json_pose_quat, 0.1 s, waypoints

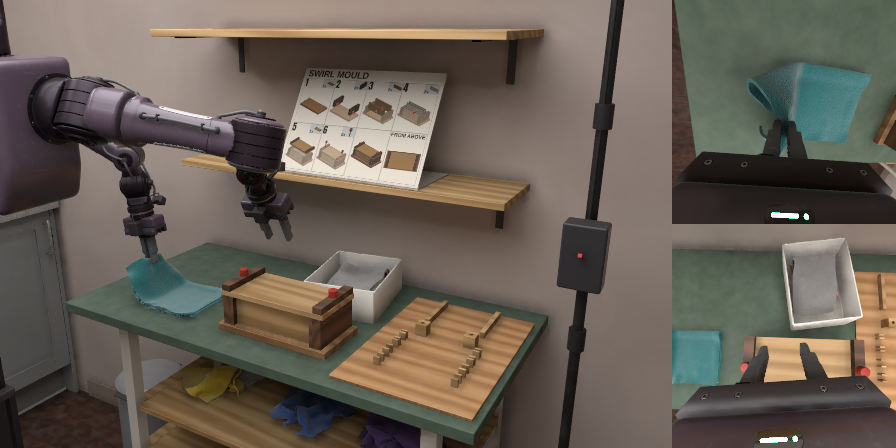R 524 -309 1095, 47 1 -88, 8 -100 4, 44. L 502 99 967, 1 -15 -99, 3 -99 15, 9. Base. Camera -702 -1145 1588, 84 46 -30, 48 -88 0
{"right": {"position": [0.524, -0.309, 1.095], "rotation": [0.008, 0.970, 0.044, 0.240], "gripper": 0.044}, "left": {"position": [0.502, 0.099, 0.967], "rotation": [0.076, 0.997, 0.017, 0.005], "gripper": 0.009}, "base": [0.000, 0.000, 0.000]}

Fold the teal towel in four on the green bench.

{"right": {"rotation": [0.011, 0.969, 0.045, 0.244], "gripper": 0.043}, "left": {"position": [0.502, 0.079, 0.977], "rotation": [0.096, 0.995, 0.020, 0.007], "gripper": 0.005}, "base": [0.000, 0.001, 0.000]}
